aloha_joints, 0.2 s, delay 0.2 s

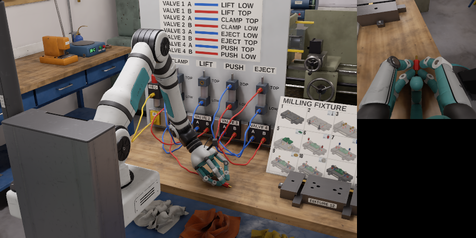R joints -3 47 109 123 -60 118, 495 -160 16, -19 -74 -64, -44 65 -62, 21, tips 0 -24 147, 23 -7 146, 7 7 145, 12 -17 93, -9 -4 145. Torso joints 716. Base. Camera -719 -664 799, 81 45 -38, 47 -88 -3
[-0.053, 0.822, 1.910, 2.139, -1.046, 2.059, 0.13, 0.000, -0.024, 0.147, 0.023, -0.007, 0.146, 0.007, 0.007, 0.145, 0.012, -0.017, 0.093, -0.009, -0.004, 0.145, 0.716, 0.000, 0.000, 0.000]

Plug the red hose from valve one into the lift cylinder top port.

[-0.053, 0.790, 1.922, 2.148, -1.057, 2.041, 0.04, 0.000, -0.025, 0.147, 0.023, -0.007, 0.146, -0.001, 0.000, 0.139, 0.012, -0.017, 0.094, 0.001, 0.003, 0.138, 0.716, 0.000, 0.000, 0.000]
